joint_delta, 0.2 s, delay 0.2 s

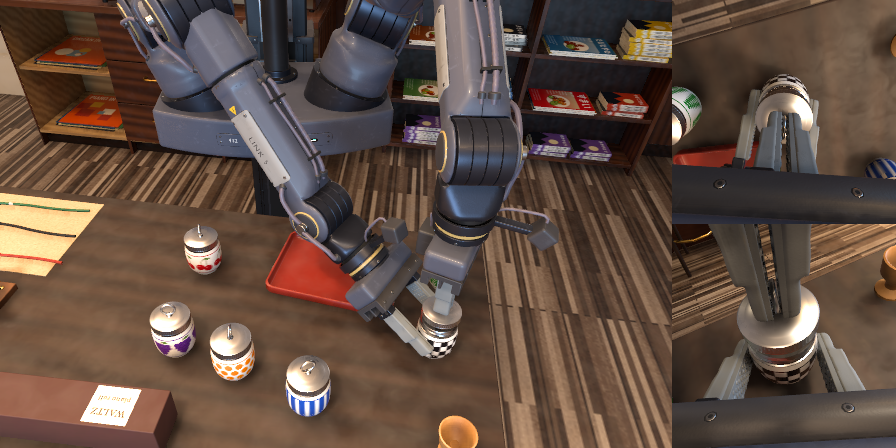R joints -25 81 2 73 -33 -16 0, 591 227 814, 49 67 -56, 81 -59 0, 54. L joints -6 54 -15 70 -10 55 62, 594 232 877, 0 0 -100, 86 -51 0, 4. Torso joints 531. Camera 1036 54 1371, -77 6 -63, 6 100 3

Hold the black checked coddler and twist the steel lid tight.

R499498500501500500500490 L503510500501500489500496
